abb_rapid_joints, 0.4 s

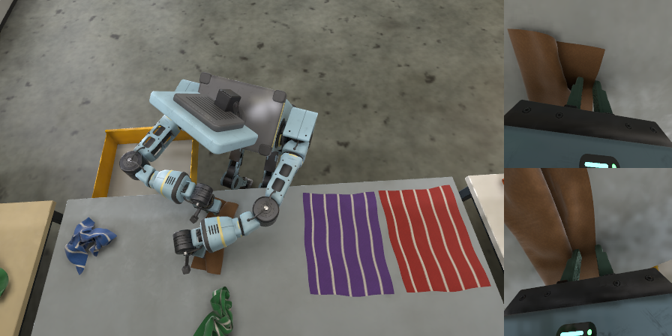R joints 122 20 -90 110 89 -90 87, 429 -29 813, -1 0 -100, 6 -100 0, 27. L joints 121 0 -86 55 85 -92 60, 614 -13 814, 0 1 -100, 9 -100 -1, 19. Torso joints 299. Base. Camera 707 328 2000, -41 -20 -89, -34 94 -5
T_ROB_R: MoveAbsJ [122.2,19.7,-90.2,110.4,88.5,-89.9,87.1], vmax, fine, tool0;
T_ROB_R: g_MoveTo 27.3;
T_ROB_L: MoveAbsJ [120.8,-0.2,-86.3,55.1,85.0,-91.6,60.1], vmax, fine, tool0;
T_ROB_L: g_MoveTo 19.3;
Set_torso [298.7];
Set_base [0.0,0.0,0.0];

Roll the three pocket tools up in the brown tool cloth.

T_ROB_R: MoveAbsJ [122.0,18.9,-90.5,110.0,88.1,-89.8,87.5], vmax, fine, tool0;
T_ROB_R: g_MoveTo 19.3;
T_ROB_L: MoveAbsJ [120.6,0.5,-86.2,55.6,85.1,-91.7,59.8], vmax, fine, tool0;
T_ROB_L: g_MoveTo 10.2;
